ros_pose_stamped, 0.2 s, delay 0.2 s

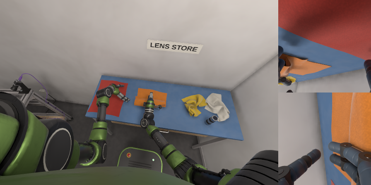R 560 -3 912, 91 1 -42, -42 0 -91, 12, tips 0 -15 145, 12 14 147, -12 15 147. L 571 211 875, 30 -56 -77, 88 48 0, 126, tips 0 75 146, 12 -74 147, -12 -74 147. Base. Camera 99 12 1710, 51 9 -86, 17 -99 0
right_pose: {position: {x: 0.5601, y: -0.0029, z: 0.9121}, orientation: {x: -0.600, y: 0.594, z: -0.377, w: 0.382}}
right_gripper: {position: 0.0123}
right_thumb: {thumb_x: 0.0000, thumb_y: -0.0148, thumb_z: 0.1453}
right_index: {index_x: 0.0115, index_y: 0.0143, index_z: 0.1466}
right_middle: {middle_x: -0.0115, middle_y: 0.0149, middle_z: 0.1471}
left_pose: {position: {x: 0.5712, y: 0.2107, z: 0.8745}, orientation: {x: 0.481, y: 0.808, z: -0.175, w: 0.293}}
left_gripper: {position: 0.1261}
left_thumb: {thumb_x: 0.0000, thumb_y: 0.0749, thumb_z: 0.1457}
left_index: {index_x: 0.0115, index_y: -0.0741, index_z: 0.1468}
left_middle: {middle_x: -0.0115, middle_y: -0.0737, middle_z: 0.1466}
base: {forward: 0.0000, left: 0.0000, turn_left: 0.000}

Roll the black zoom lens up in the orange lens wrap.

right_pose: {position: {x: 0.5384, y: -0.0032, z: 0.9097}, orientation: {x: -0.598, y: 0.593, z: -0.378, w: 0.384}}
right_gripper: {position: 0.0166}
right_thumb: {thumb_x: 0.0000, thumb_y: -0.0151, thumb_z: 0.1460}
right_index: {index_x: 0.0115, index_y: 0.0206, index_z: 0.1477}
right_middle: {middle_x: -0.0115, middle_y: 0.0165, middle_z: 0.1468}
left_pose: {position: {x: 0.5711, y: 0.2106, z: 0.8745}, orientation: {x: 0.481, y: 0.808, z: -0.175, w: 0.292}}
left_thumb: {thumb_x: 0.0000, thumb_y: 0.0742, thumb_z: 0.1458}
left_index: {index_x: 0.0115, index_y: -0.0732, index_z: 0.1469}
left_middle: {middle_x: -0.0115, middle_y: -0.0736, middle_z: 0.1467}
